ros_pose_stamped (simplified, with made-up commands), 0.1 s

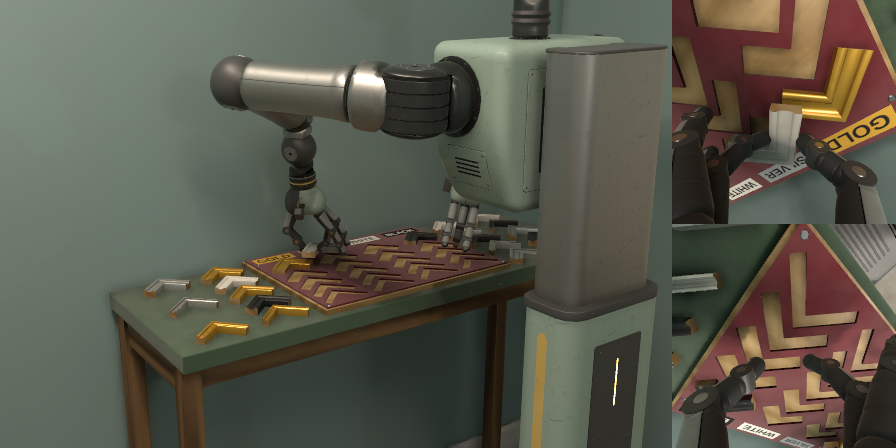R 424 -185 61, 12 14 -98, -70 72 2, 39, tips 0 -29 145, 23 101 131, 0 27 146, -23 101 131. L 576 121 60, 8 -16 -98, 72 70 -6, 24, tips 0 21 144, 23 -78 145, 0 -20 146, -23 -78 145. Base. Camera -981 1088 636, 80 -53 -28, -56 -83 -1
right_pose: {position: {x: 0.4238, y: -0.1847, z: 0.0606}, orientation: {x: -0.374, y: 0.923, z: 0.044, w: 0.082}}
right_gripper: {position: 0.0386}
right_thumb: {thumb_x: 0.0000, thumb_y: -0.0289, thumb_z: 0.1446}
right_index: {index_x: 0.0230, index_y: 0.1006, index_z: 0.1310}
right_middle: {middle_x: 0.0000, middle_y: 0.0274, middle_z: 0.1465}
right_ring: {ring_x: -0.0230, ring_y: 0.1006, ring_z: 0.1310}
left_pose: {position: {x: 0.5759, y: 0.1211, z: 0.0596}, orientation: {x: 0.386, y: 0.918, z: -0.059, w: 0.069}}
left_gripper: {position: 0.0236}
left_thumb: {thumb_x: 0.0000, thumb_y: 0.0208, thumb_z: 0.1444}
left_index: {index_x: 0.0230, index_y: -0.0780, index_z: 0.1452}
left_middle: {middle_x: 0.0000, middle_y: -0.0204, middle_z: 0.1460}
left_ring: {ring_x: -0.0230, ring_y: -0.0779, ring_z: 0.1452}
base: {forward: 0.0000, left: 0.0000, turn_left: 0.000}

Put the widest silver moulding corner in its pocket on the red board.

right_pose: {position: {x: 0.4006, y: -0.2383, z: 0.0597}, orientation: {x: -0.374, y: 0.923, z: 0.043, w: 0.076}}
right_gripper: {position: 0.0384}
right_thumb: {thumb_x: 0.0000, thumb_y: -0.0285, thumb_z: 0.1445}
right_index: {index_x: 0.0230, index_y: 0.1031, index_z: 0.1285}
right_middle: {middle_x: 0.0000, middle_y: 0.0278, middle_z: 0.1463}
right_ring: {ring_x: -0.0230, ring_y: 0.1031, ring_z: 0.1285}
left_pose: {position: {x: 0.5758, y: 0.0685, z: 0.0598}, orientation: {x: 0.386, y: 0.918, z: -0.061, w: 0.068}}
left_gripper: {position: 0.0089}
left_thumb: {thumb_x: 0.0000, thumb_y: 0.0003, thumb_z: 0.1356}
left_index: {index_x: 0.0230, index_y: -0.0775, index_z: 0.1454}
left_middle: {middle_x: 0.0000, middle_y: 0.0106, middle_z: 0.1320}
left_ring: {ring_x: -0.0230, ring_y: -0.0775, ring_z: 0.1454}
base: {forward: 0.0001, left: 0.0000, turn_left: 0.000}
